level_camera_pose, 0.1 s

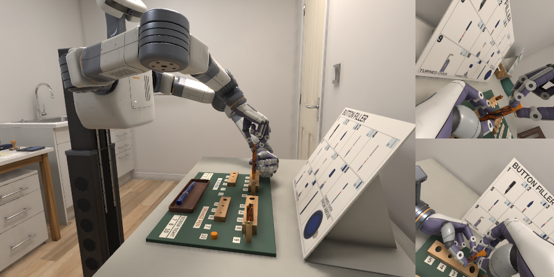R 151 169 768, -3 100 0, 97 3 -23, 3, tips 15 37 124, 24 56 126, 6 54 125, -10 42 56, -22 42 51. L 156 237 770, -72 -5 -69, -67 -18 72, 9, tips 15 -33 125, 24 -55 125, 7 -58 126, -10 -43 56, -22 -42 51. Base. Camera 1121, -1 18 98, 100 3 0
R538542442497600500597503477003t500500500i500500500m500500500r500500500l500500500 L539559442428495431433482572009t500500500i500500500m500500500r500500500l500500500 B500500500

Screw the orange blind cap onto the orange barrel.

R538542442497600499577502436000t502509498i498494498m500497499l501499501 L539559442428495431433482572000t505477492i497513495m499509496
